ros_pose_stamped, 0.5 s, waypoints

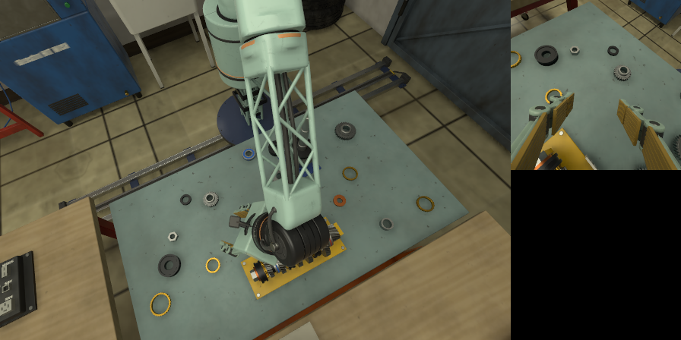R 805 -407 876, -42 -32 -85, -64 77 2, 87. Camera 1006 -376 1618, -42 14 -90, 45 89 -7
pose: {position: {x: 0.8047, y: -0.4068, z: 0.8756}, orientation: {x: 0.330, y: -0.904, z: 0.082, w: 0.260}}
gripper: {position: 0.0872}

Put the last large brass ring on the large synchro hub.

pose: {position: {x: 0.8471, y: -0.5919, z: 0.8529}, orientation: {x: 0.444, y: -0.852, z: 0.127, w: 0.245}}
